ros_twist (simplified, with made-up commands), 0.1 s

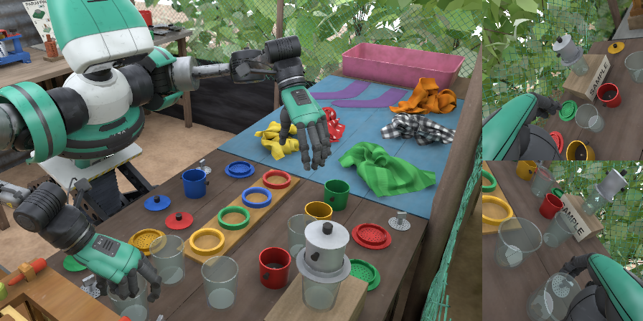R 578 -319 76, 0 0 -100, 84 54 0, 75, tips 15 2 125, 24 93 126, 6 92 125, -10 40 66, -21 39 59. L 686 78 221, 0 0 -100, -87 49 0, 96, tips 15 12 123, 21 -106 124, 4 -106 125, -13 -107 122, -28 -104 102. Base. Camera 1058 -602 649, -53 69 -51, 80 60 -1

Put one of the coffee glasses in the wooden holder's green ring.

right_twist: {linear: {x: -0.002, y: 0.000, z: -0.004}, angular: {x: 0.00, y: 0.00, z: 0.00}}
right_gripper: {position: 0.057}
right_thumb: {thumb_x: 0.000, thumb_y: 0.021, thumb_z: -0.005}
right_index: {index_x: 0.000, index_y: -0.027, index_z: -0.005}
right_middle: {middle_x: 0.000, middle_y: 0.000, middle_z: 0.000}
right_ring: {ring_x: 0.000, ring_y: 0.000, ring_z: 0.000}
right_little: {little_x: 0.000, little_y: 0.000, little_z: 0.000}
left_twist: {linear: {x: 0.000, y: 0.000, z: 0.000}, angular: {x: 0.00, y: 0.00, z: 0.00}}
left_gripper: {position: 0.096}
left_thumb: {thumb_x: 0.000, thumb_y: 0.000, thumb_z: 0.000}
left_index: {index_x: 0.000, index_y: 0.000, index_z: 0.000}
left_middle: {middle_x: 0.000, middle_y: 0.000, middle_z: 0.000}
left_ring: {ring_x: 0.000, ring_y: 0.000, ring_z: 0.000}
left_little: {little_x: 0.000, little_y: 0.000, little_z: 0.000}
cmd_vel: {linear: {x: 0.000, y: 0.000}, angular: {z: 0.00}}
